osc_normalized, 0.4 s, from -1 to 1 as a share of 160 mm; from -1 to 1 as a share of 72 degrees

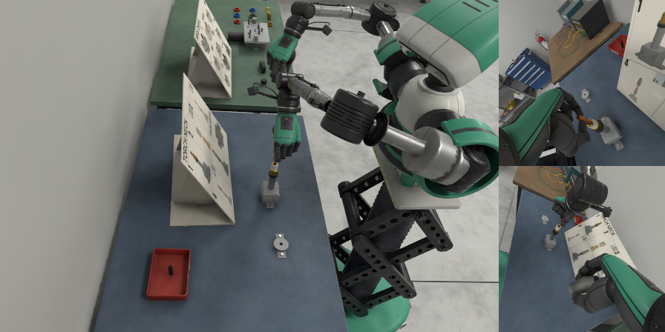R 375 -295 264, 1 1 -100, 58 81 1, 21, tips 15 28 124, 24 64 125, 6 64 125, -10 43 56, -22 42 51. L 400 -4 175, 0 0 -100, -4 -100 0, 1, tips 17 -35 106, 18 -56 108, 7 -45 63, -10 -43 56, -22 -42 51. Base. Camera 570 862 973, -8 -72 -69, -100 3 8

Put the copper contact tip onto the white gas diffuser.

[0.000, 0.000, 0.000, 0.000, 0.000, 0.000, 0.88, 0.000, 0.000, 0.000, 0.000, 0.000, 0.000, 0.000, 0.000, 0.000, 0.000, 0.000, 0.000, 0.000, 0.000, 0.000, -0.009, 0.008, -0.033, 0.000, 0.000, 0.000, 1.00, 0.000, 0.000, 0.000, 0.000, 0.000, 0.000, 0.000, 0.000, 0.000, 0.000, 0.000, 0.000, 0.000, 0.000, 0.000, 0.000, 0.000, 0.000]
